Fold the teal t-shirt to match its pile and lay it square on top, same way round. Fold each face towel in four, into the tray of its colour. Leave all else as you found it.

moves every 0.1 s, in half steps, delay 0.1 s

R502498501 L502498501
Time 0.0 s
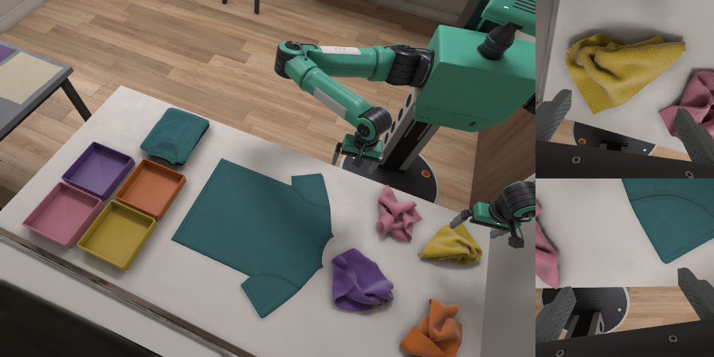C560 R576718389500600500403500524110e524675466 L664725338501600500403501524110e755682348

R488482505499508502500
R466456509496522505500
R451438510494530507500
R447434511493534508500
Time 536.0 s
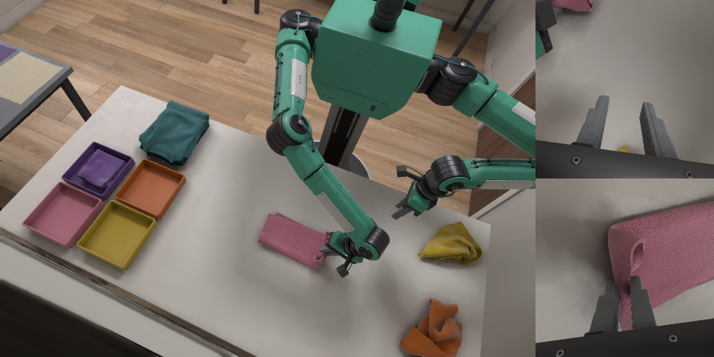C560 R555753330460590518418456536013e519668384 L606718349476597495552517583034e711666360

R480498511 B500511501
R473498513 B500513501
R471498514 B500515500
R471498514 B500515500
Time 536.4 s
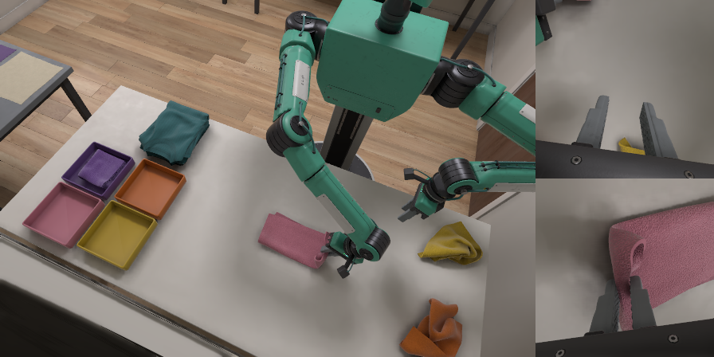C560 R555753330460590518418456536013e518666382 L611718347476597495552517584034e716666358

R470498516 B500516501
R470498516 B500516501
R471498514 B500516500
R473498515 B500515500
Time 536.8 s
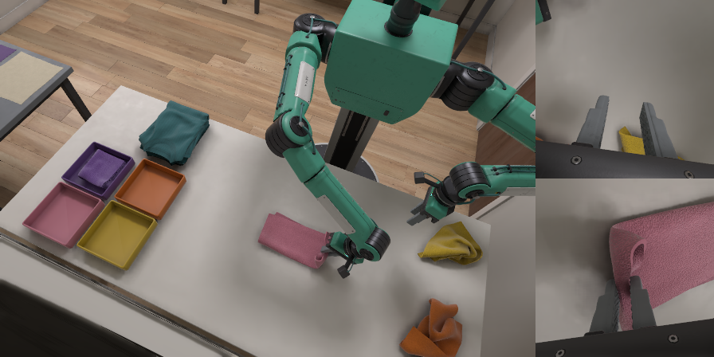C560 R556753329460590518418456536013e518665381 L617719344476597495552517584034e722666355

R473496515 B500514500
R476496512 B500512500
R478498510 B500510500
R485498510 B500508501
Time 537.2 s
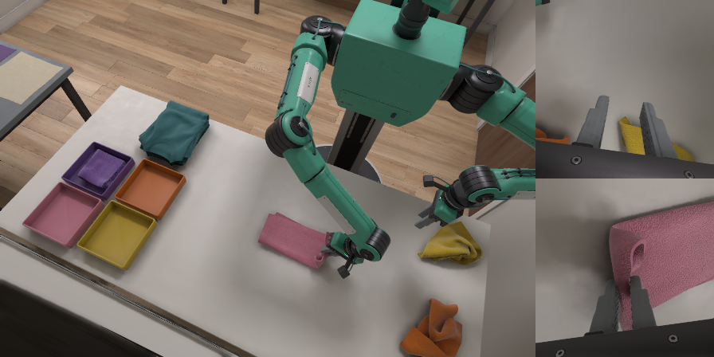C560 R556753330460590518418456536013e518663380 L622719342476597495552517584034e727666353

R489498507 B500506501
R493498504
hold
hold
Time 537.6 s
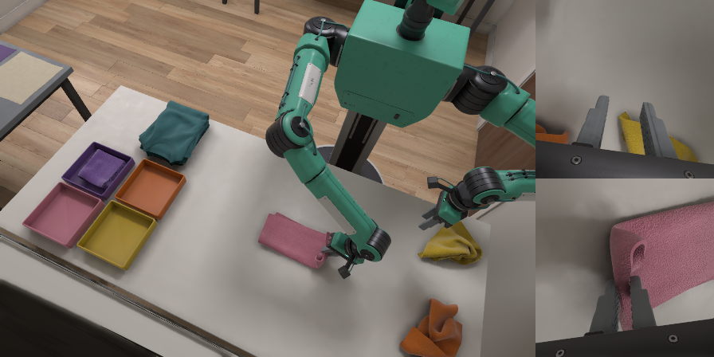C560 R556753329460590518418456536013e518663379 L624719341476597495552517584034e729666353

hold
hold
hold
hold
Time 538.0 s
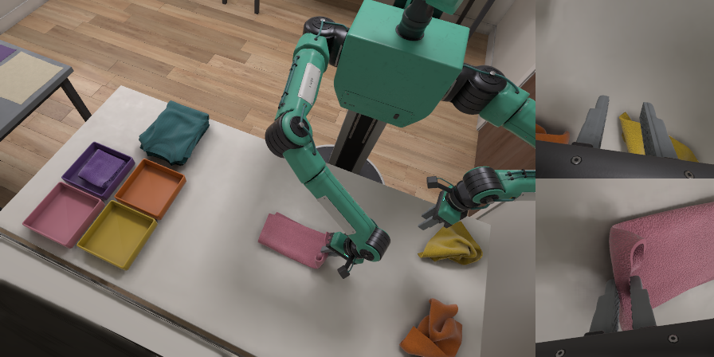C560 R556753329460590518418456536013e518663379 L624719341476597495552517584034e729666353

R501502502501500504500
R504506501503500509500
R507510498505500512500
R507510498503500511500
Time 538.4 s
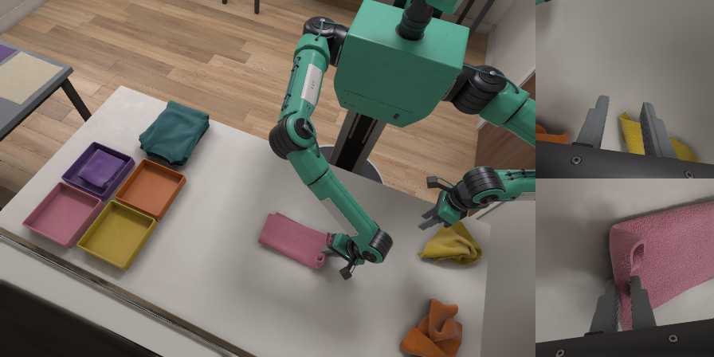C560 R557754329455587520420451535013e522665378 L623719342476597495552517584034e729666353

R506508500503500509500
R506508502503500509511
R504504501
hold
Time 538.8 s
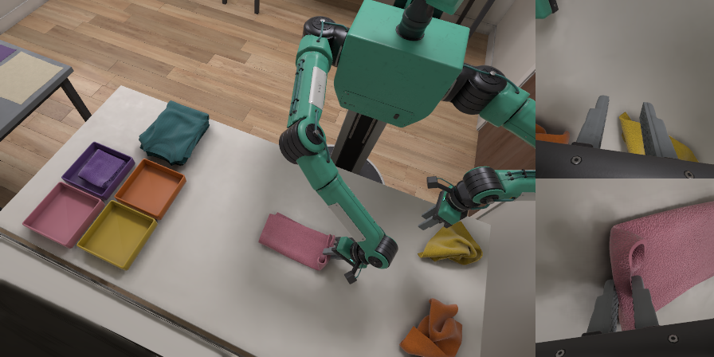C560 R558756329450584522423445534024e528667377 L624719341476597495552517584034e729666353

hold
hold
R499498502
R504498501
R509498498
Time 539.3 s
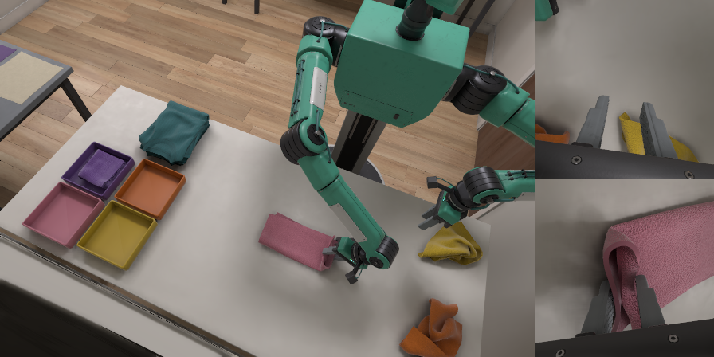C560 R559756328450584522423446534024e528667377 L623719342476597495552517584034e729666353

R514498496
R516498496
R518498497
R516498494
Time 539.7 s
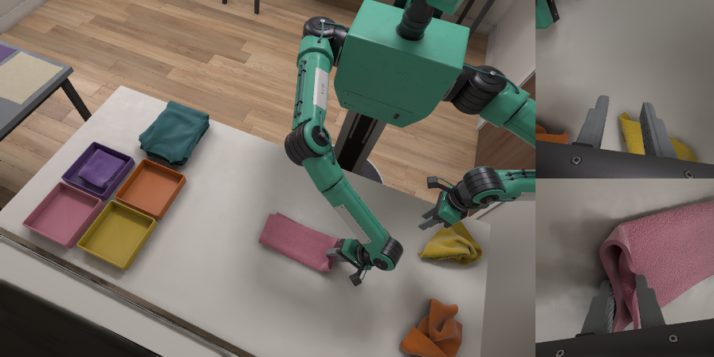C560 R562756327450584522423446534024e532668377 L624719341476597495552517584034e729666353

R516496494
R518492495499500498500
R520488496497500495500
R519486493498500493500
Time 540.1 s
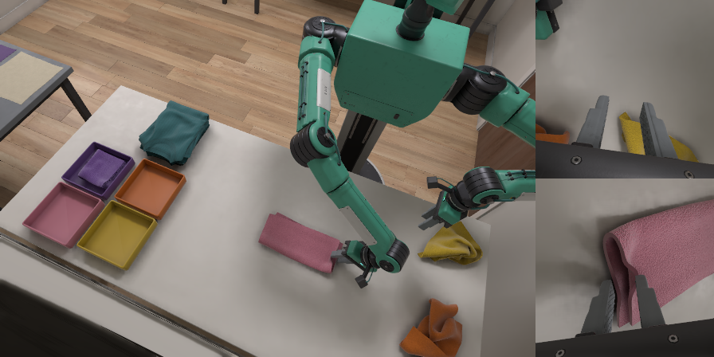C560 R566755325452585521422447534024e535669376 L624719341476597495552517584034e729666353

R516484494496502493503
R502472501493508488500
R485458508490514485500
R473450513489518482500
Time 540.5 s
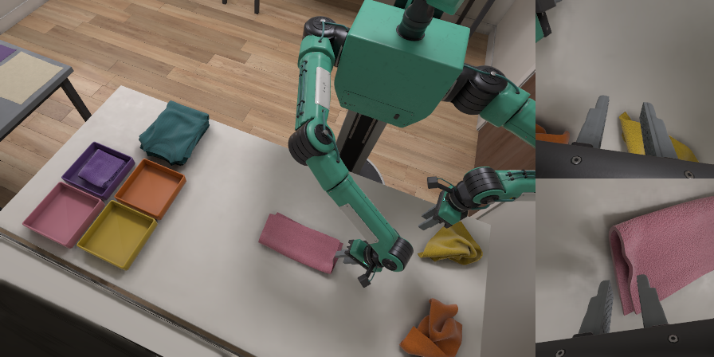C560 R566750325460589520420455541027e529664377 L624719341476597495552517584034e729666353

R473452515489518482500
R473450513489518480500
R475450513489518480503
R475450513489518482500
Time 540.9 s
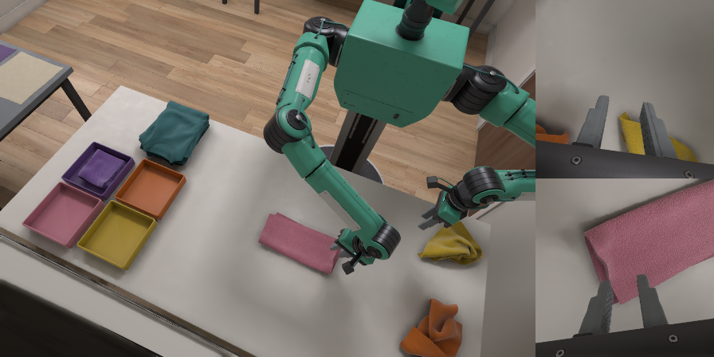C560 R561739327475595516421470554029e512657381 L623719341476597495552517584034e729666353

R473454515491516483500
R457470527490518485500
R440490541491518489500
R431500548492520493500e419490547
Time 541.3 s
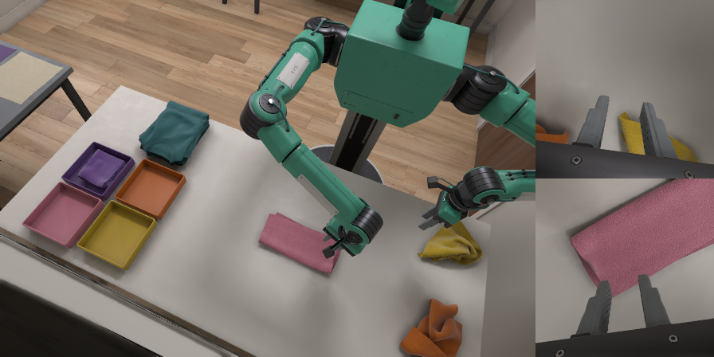C560 R551733333488599510428484567030e496652389 L623719342476597495552517584034e729666353

R431502548492520493500e422490552
R432502547492518491500e423494556
R429502548492518491500
R429502548492520493500
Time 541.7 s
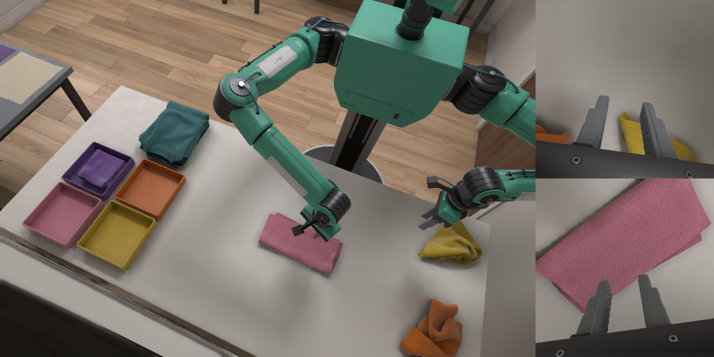C560 R538734342494600506436491576030e479650402 L623718342476597495552517584034e729666353

R429502548492520493500
R432500547492518491500
R436500546494518492500
R460500530
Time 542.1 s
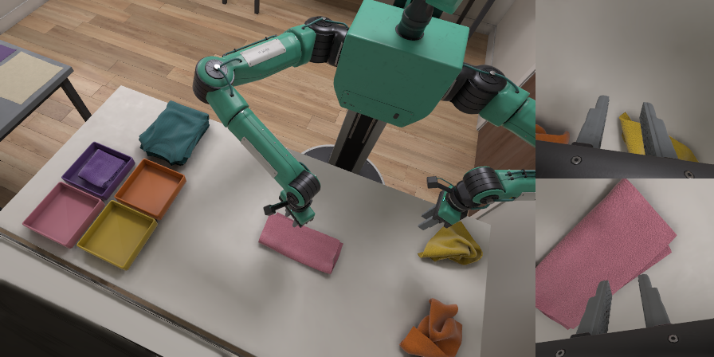C560 R524734351500600500447499585030e465651417 L623718342476597495552517584034e729666353

R486500512498504499500
hold
hold
R499498502
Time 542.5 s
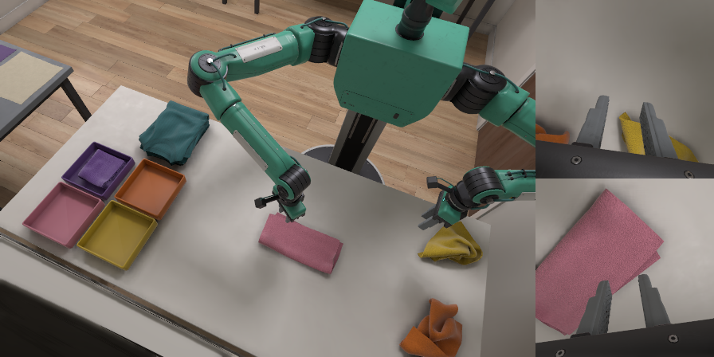C560 R522735353500600500449500586030e463651419 L623719341476597495552517584034e729666353

hold
R494506507498504499500
R485518516494512498500
R476528524493520496500
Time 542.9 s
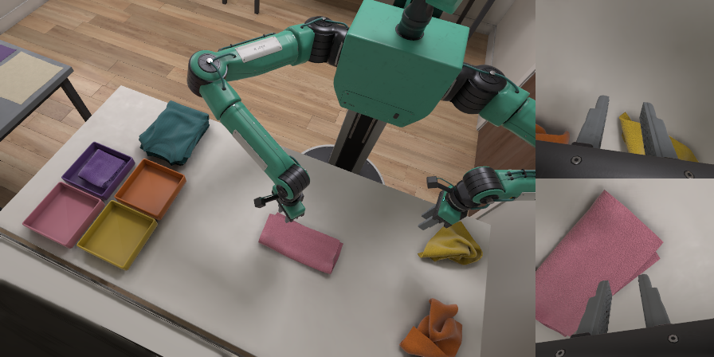C560 R521736354500600498452502588030e462652421 L623719341476597495552517584034e729666353

R472532525491522495500
R474532526490522497500e480516532
R474532524490522497500e479512535
R476530524491522495500
